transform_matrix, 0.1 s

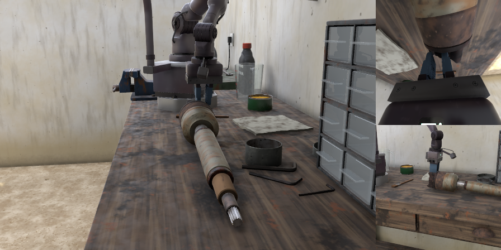R 222 -354 980, -7 5 -100, -85 -53 3, 17. Camera 626 -1290 1169, -42 87 -25, 90 43 -2
matrix: 0.525 -0.848 -0.067 0.222 -0.847 -0.529 0.053 -0.354 -0.080 0.029 -0.996 0.980; gripper: 0.017

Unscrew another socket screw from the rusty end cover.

matrix: 0.527 -0.847 -0.064 0.222 -0.846 -0.530 0.057 -0.354 -0.082 0.024 -0.996 0.979
